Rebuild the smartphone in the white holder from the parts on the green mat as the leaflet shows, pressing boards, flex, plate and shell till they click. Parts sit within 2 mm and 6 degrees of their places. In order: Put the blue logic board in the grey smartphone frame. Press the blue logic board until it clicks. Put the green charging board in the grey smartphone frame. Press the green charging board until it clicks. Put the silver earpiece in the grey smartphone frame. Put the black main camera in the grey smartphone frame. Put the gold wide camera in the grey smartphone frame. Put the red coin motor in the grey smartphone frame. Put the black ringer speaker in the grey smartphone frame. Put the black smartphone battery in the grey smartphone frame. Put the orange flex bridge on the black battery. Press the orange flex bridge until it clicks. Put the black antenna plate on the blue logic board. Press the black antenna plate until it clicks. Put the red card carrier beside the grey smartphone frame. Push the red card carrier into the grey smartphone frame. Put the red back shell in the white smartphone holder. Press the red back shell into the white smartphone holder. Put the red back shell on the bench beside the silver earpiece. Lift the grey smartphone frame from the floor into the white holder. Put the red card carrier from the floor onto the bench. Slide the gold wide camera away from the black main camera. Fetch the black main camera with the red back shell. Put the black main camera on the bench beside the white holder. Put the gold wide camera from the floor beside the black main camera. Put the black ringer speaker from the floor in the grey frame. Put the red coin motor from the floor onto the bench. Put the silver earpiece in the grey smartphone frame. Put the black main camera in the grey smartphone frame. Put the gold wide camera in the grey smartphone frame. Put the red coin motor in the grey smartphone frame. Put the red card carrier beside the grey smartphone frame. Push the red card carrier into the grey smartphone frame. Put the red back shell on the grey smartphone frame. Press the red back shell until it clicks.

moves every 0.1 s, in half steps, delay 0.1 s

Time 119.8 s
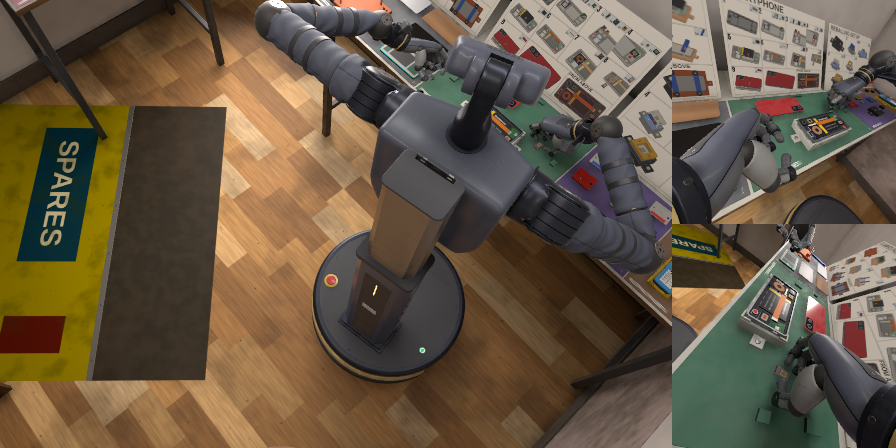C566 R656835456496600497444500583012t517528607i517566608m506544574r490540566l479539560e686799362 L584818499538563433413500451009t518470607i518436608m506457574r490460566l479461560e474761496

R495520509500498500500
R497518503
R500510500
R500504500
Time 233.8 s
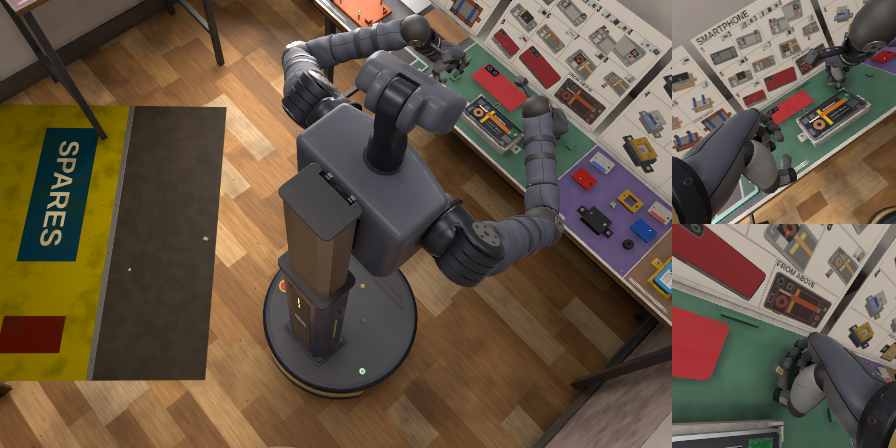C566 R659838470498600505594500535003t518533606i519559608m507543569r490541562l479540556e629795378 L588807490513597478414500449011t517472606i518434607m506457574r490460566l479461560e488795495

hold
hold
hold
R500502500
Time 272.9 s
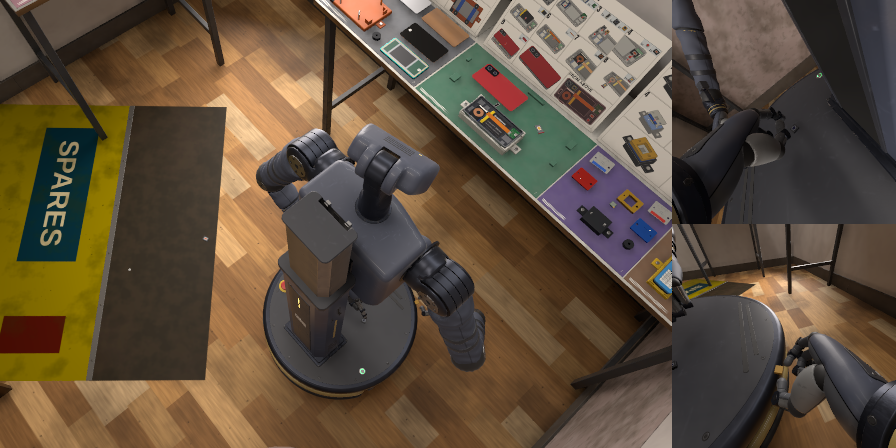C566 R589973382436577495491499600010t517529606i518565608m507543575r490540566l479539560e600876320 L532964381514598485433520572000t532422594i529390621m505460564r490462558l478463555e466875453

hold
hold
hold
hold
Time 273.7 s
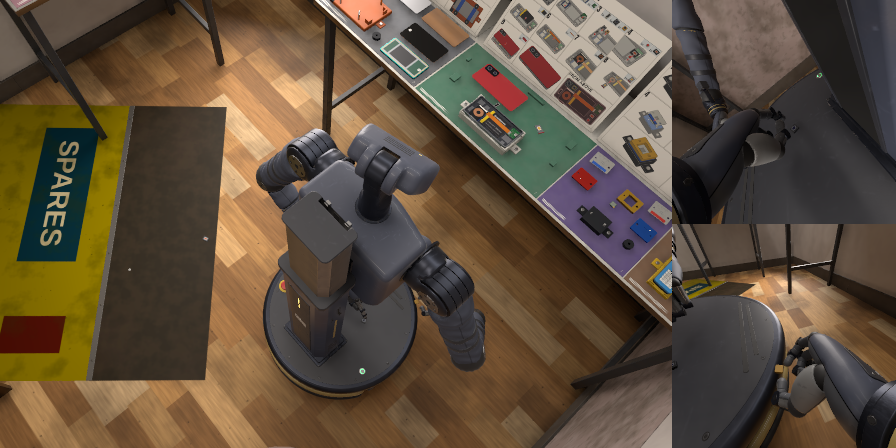C566 R589973382436577495491499600010t517529606i518565608m507543575r490540566l479539560e600876320 L532964381514598485433520572000t532422594i529390621m505460564r490462558l478463555e466875453

hold
hold
R500500500503500500500
R499500502
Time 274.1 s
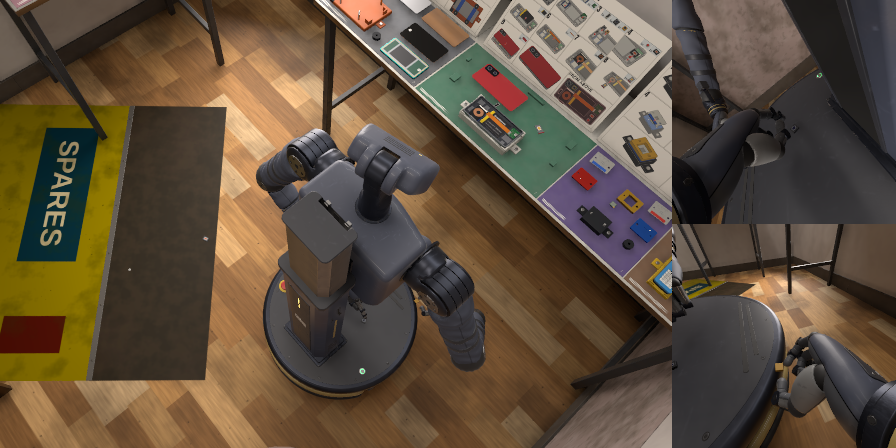C566 R589973382436577495491499600010t517529606i518565608m507543575r490540566l479539560e600876320 L532964381514598485433520572000t532422594i529390621m505460564r490462558l478463555e466875453

hold
R499500502500502500500
R500500500
hold
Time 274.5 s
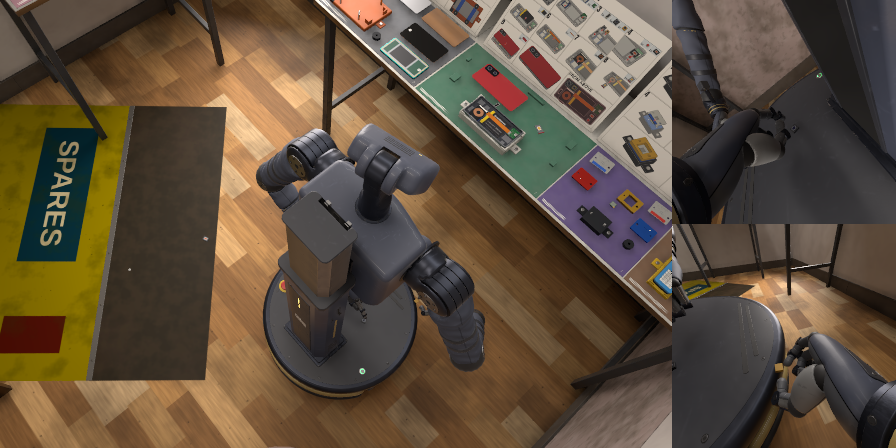C566 R588973382436577496492498600010t517529606i518565608m507543575r490540566l479539560e600876320 L532964381514598485433520572000t532422594i529390621m505460564r490462558l478463555e466875453

hold
hold
hold
hold
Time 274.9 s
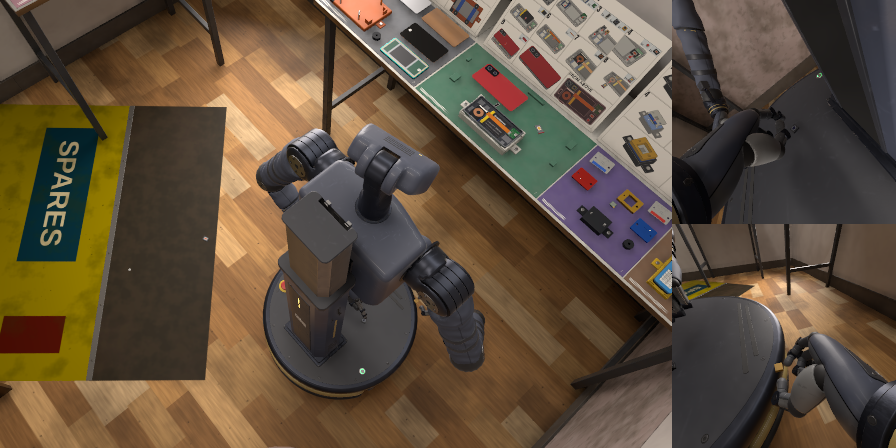C566 R588973382436577497492498600010t517529606i518565608m507543575r490540566l479539560e600876320 L532964381514598485433520572000t532422594i529390621m505460564r490462558l478463555e466875453

hold
hold
R513490506499498510500 L519504509
R529480512500496521500 L541506517
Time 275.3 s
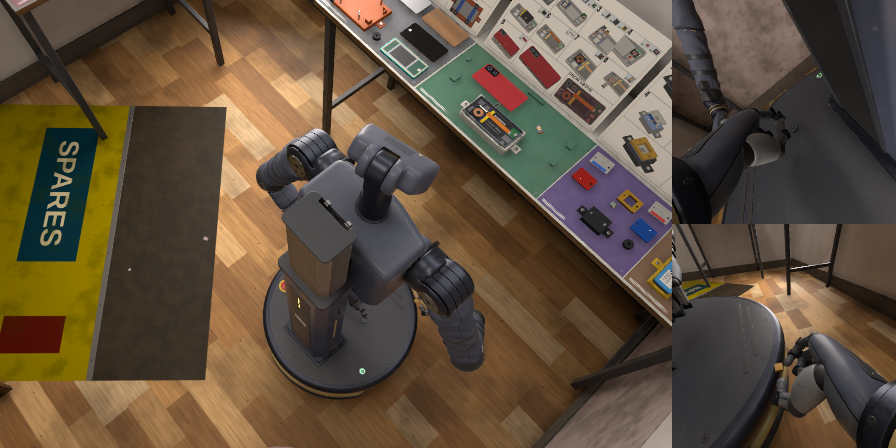C566 R589973382435576496492498600010t517529606i518565608m507543575r490540566l479539560e600876320 L533964381514598485433520572000t532422594i529390621m505460564r490462558l478463555e466875453

R535474518500496524500 L564508524
R531476514499496523500 L578510529
R517486507 L588510533500502500500
R507494504499500504500 L590510534
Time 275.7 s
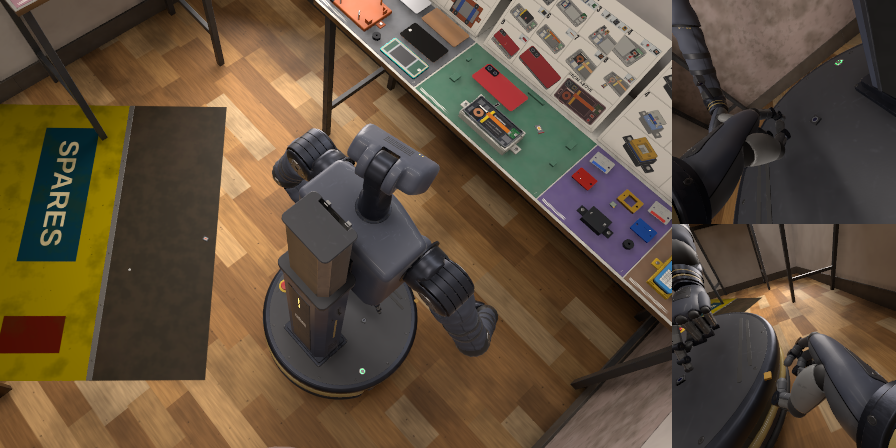C566 R595968385424565494489496599010t517529606i518565608m507543575r490540566l479539560e605876330 L547966386514598485434520572000t532422594i529390621m505460564r490462558l478463555e478877457

L590510534
R500500500 L588510533
L587510531498500499500
L578508529
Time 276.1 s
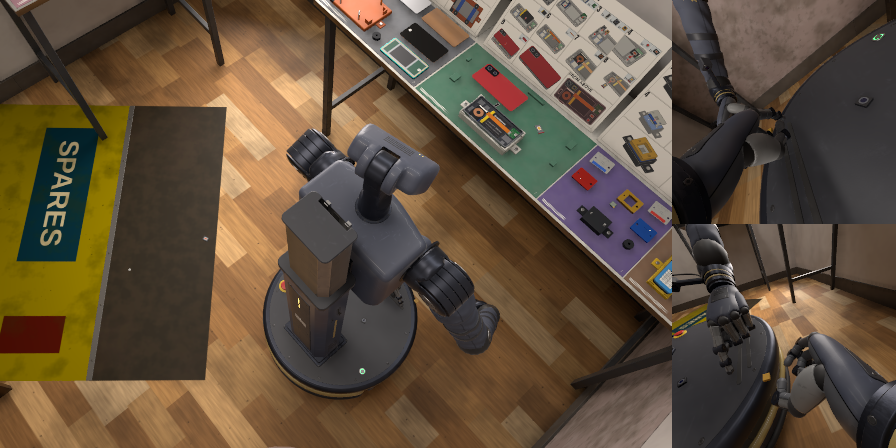C566 R595968385424564494490497599010t517529606i518565608m507543575r490540566l479539560e605876331 L567968393514598485434521572000t532422594i529390621m505460564r490462558l478463555e500877464

L560506523
L539504516
L519502509
hold
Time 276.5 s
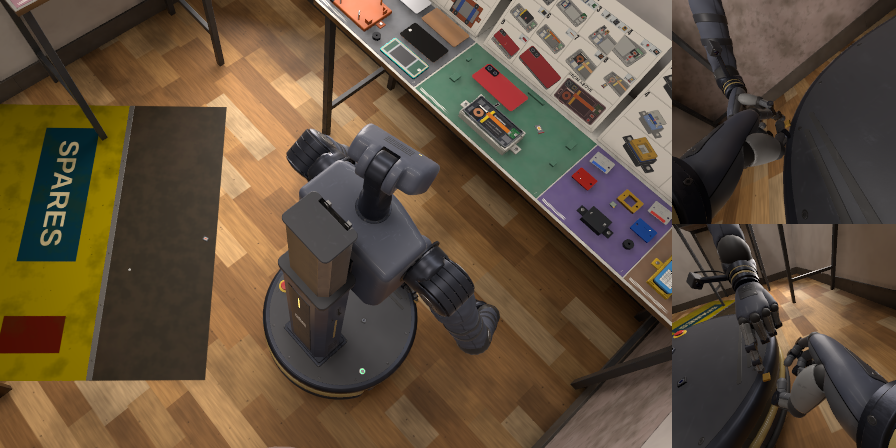C566 R595968385424564494490497599010t517529606i518565608m507543575r490540566l479539560e605876331 L578969398514598484434521572000t532422594i529390621m505460564r490462558l478463555e517873466

hold
hold
hold
hold
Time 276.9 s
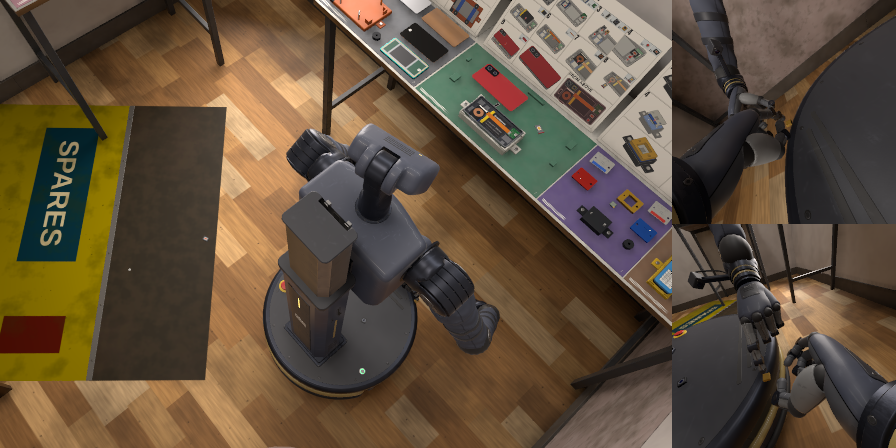C566 R595968385424564494490497599010t517529606i518565608m507543575r490540566l479539560e605876331 L578969398514598484434521572000t532422594i529390621m505460564r490462558l478463555e518872466

L498510499
L497518497
L498516496
L500510497
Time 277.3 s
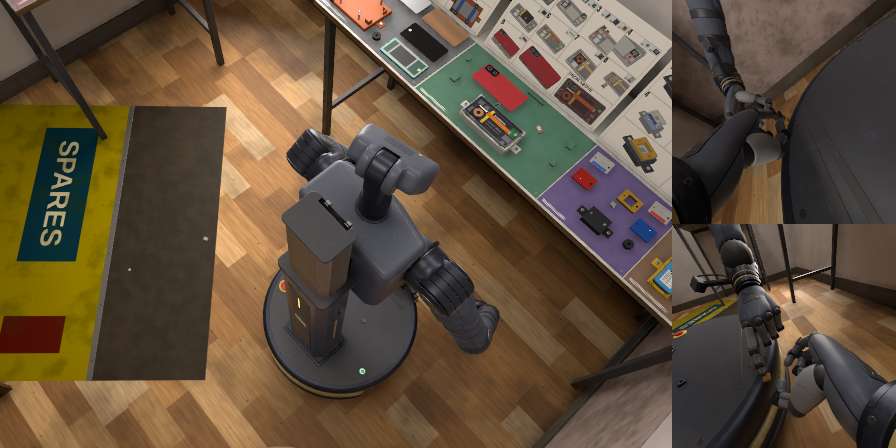C566 R595968385424564494490497599010t517529606i518565608m507543575r490540566l479539560e605876331 L578972398514598484434521572000t532422594i529390621m505460564r490462558l478463555e519873465

L500506500502500501500
hold
L504500501500508500500
L509500502500516500500
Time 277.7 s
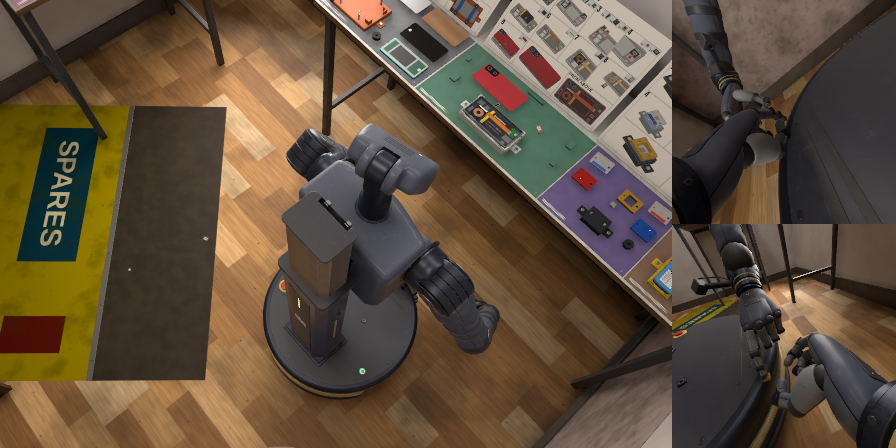C566 R595968385424564494490497599010t517529606i518565608m507543575r490540566l479539560e605876331 L578973397514598484434521573000t532422594i529390621m505460564r490462558l478463555e520873464

L513500506500520500500
L513500506500520500500
L513500506500520500500
L512500505502522501500
